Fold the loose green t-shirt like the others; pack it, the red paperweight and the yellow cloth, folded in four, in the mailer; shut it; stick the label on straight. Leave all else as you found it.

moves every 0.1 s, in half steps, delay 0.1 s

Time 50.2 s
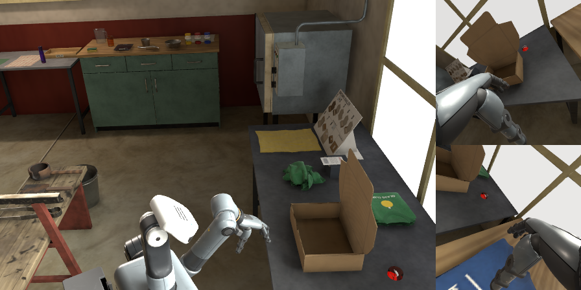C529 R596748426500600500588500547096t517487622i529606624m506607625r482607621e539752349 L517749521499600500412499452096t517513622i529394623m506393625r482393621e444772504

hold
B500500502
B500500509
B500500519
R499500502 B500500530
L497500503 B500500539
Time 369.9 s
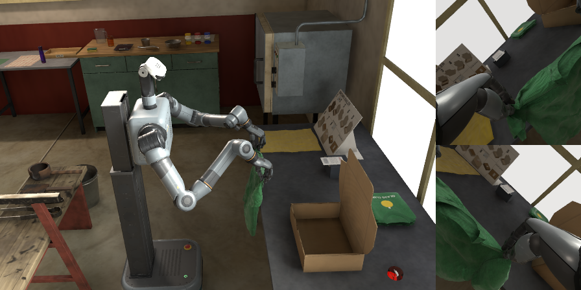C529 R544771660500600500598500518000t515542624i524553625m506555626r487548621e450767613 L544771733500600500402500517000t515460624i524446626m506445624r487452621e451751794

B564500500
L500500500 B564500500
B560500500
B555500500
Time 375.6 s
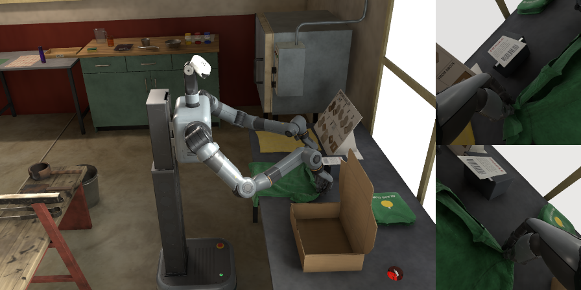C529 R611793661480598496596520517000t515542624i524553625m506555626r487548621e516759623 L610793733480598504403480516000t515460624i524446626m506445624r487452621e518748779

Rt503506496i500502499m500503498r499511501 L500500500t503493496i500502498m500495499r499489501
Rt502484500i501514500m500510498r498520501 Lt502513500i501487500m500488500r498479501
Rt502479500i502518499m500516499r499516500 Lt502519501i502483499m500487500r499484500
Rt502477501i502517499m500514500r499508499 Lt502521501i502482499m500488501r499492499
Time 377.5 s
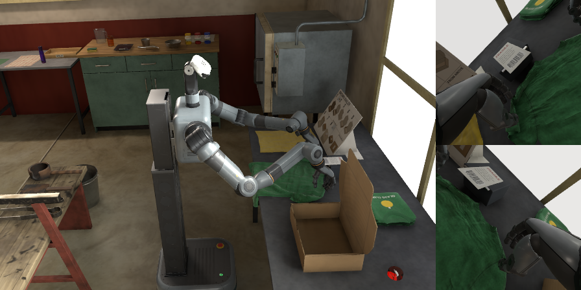C529 R611785661482598497597518518034t517522623i526572624m506572624r485572621e517758622 L611785733482598503403482517034t517478624i526428625m506428625r485428621e519747780

R466474507505494474500 L466472493494506473500
R466474507505496474500 L464474493494506473500
R469476506505496474500 L468476492494506475500
R473480506505496478500 L475482493494504480500
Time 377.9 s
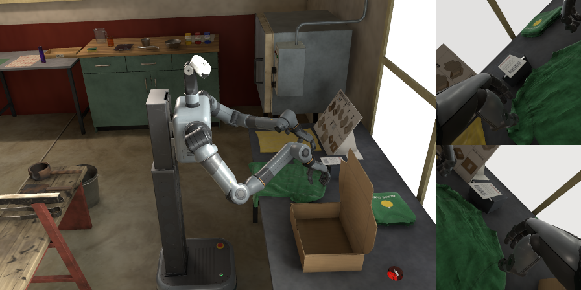C529 R606780662501600500597499523034t517522623i526572624m506572624r485572621e507765617 L605780731502600499402502522034t517478624i526428625m506428625r485428621e509751788

R481486504504496486500 L480488496496502485500
R490494502501498492500 L490494498499502493500e486500511
Le499494506
hold
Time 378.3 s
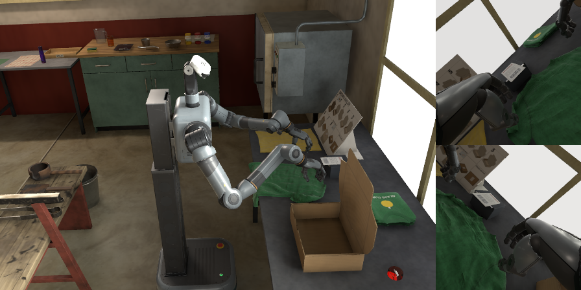C529 R602776663514599503596486525034t517522623i526572624m506572624r485572621e499768615 L601776730513599497404514524034t517478624i526428625m506428625r485428621e502753791

hold
R497500497499494502500t500497500i500503500m500503500r500504500 L498500504500508500500t500502500i500498500m500498500r500497500
R495500491499486502500t500494500i501506500m500506500r499506500 L499502508502516501500t500506500i501494500m500495500r499494500
R493500486499478502500t500495500 L501504513501526503500m500495500
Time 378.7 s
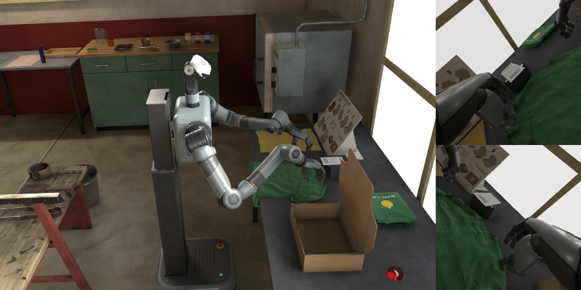C529 R602777663513599503596487526035t517521623i526572624m506573624r485573621e499768614 L601777730513599496404514526034t517479624i526428625m506428625r485428621e502753792

R491502481499472502500i500503500 L502504516503532503500i500497500
R490502478498470504500 L503502519503536503500
R487504479498470504500 L502502516501536503500
R489504480498470504500 L502504516501536503500
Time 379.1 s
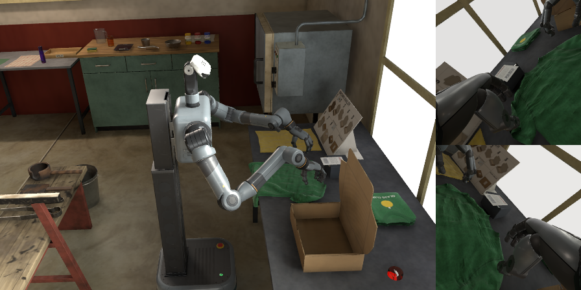C529 R600777659510599505589489544045t517517623i526577624m506578624r485578621e499766608 L602778733510599496412511547045t517484624i526423625m506423625r485422621e502748797

R489504480498470504500 L501506518503536503500
R491502481499470502500 L503504519503536503500
R489504480499470502500 L501506518503538503500
R489508480498470504500 L502508516503538503500
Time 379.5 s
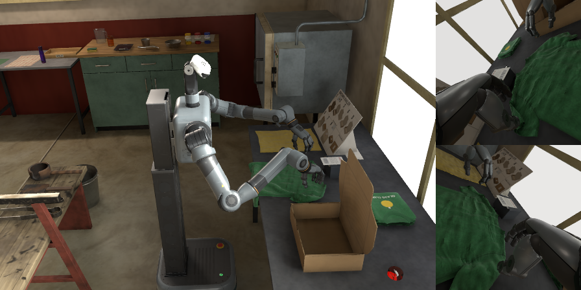C529 R597778655507600505577491563045t517516623i526577624m506578624r485578621e499762603 L602779737507600495428509569045t517484624i526423625m506423625r485422621e505742800

R490510483497468503500 L502510516503536503500
R490514483497468503500 L502514516503536503500
R488516482497466503500 L503516517504536502500
R488520482497466503500 L502520514504536502500
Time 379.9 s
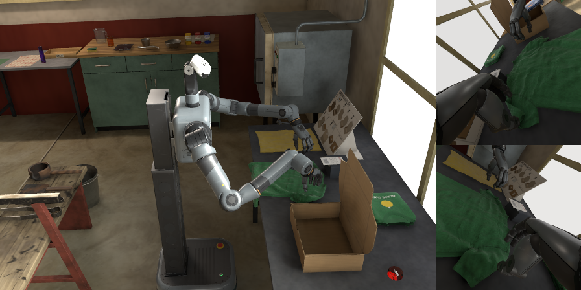C529 R595781651504600505560494580045t517516623i526577624m506578624r485578621e500759599 L602781740503600495449506586045t517484624i526423625m506423625r485422621e509739799

R488522482497466501500 L502522514504536502500
R488522484497466501500 L502522514504536502500
R489520484497468501500 L502522516504536502500
R490518487497474501500 L501518512504530502500
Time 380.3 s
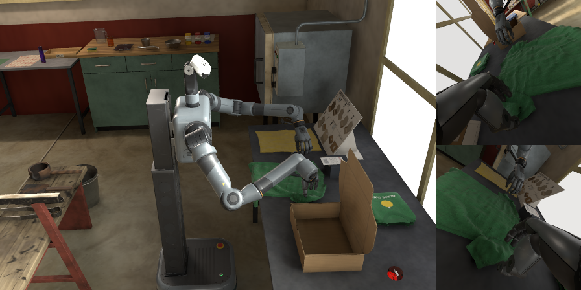C529 R592785647502600503538497593045t517516623i526577624m506578624r485578621e502756597 L602785744501600497474503597045t517484624i526423625m506423625r485422621e514738794

R493514490497480501500 L501512507502522501500
L500504504502510501500
R498500499
hold
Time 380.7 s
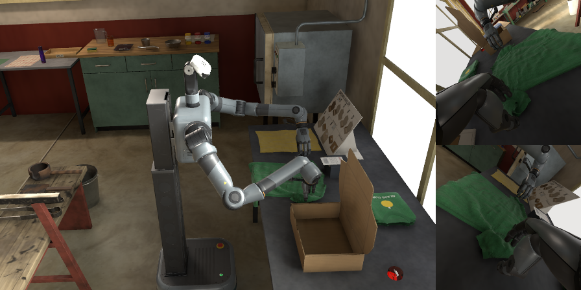C529 R591788645501600502524498597045t517516623i526577624m506578624r485578621e503755596 L603788745500600498491502600045t517484624i526423625m506423625r485422621e518737791

L500500500
R500500500
R499506502 L501506498
R497512503 L501512498
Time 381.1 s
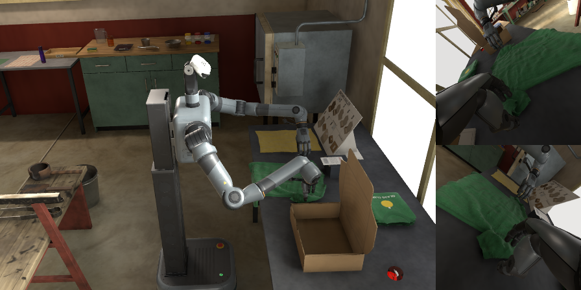C529 R591788645501600502524498597045t517516623i526577624m506578624r485578621e503755596 L603788746500600498490502600045t517484624i526423625m506423625r485422621e518737791

R493518501 L499518497498500499500
R490522502 L500522496
R490524502 L502524495498502499500
R490526502 L502524495
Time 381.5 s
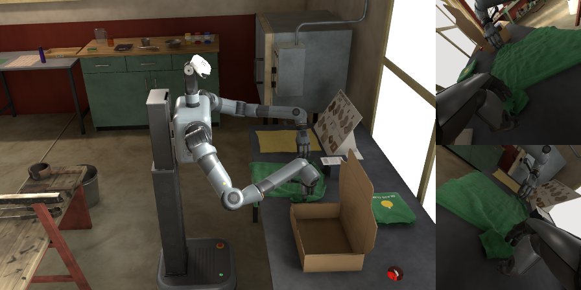C529 R589792645501600502524498597045t517516623i526577624m506578624r485578621e502756596 L603792745500600497490503599045t517484624i526423625m506423625r485422621e518738790

R492520503499500502500 L502520496
R495514502 L501514498
R497508501 L500506500
hold
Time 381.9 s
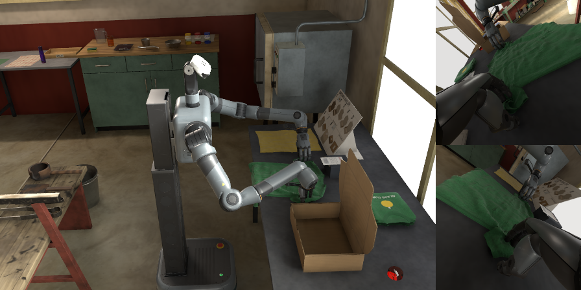C529 R588796646500600501524499597045t517516623i526577624m506578624r485578621e500757597 L603796744500600497491503600045t517484624i526423625m506423625r485422621e519739788

R500500500
hold
L500500500
R500502500 L500502500
R500504500 L500506500
R500504500 L500508500
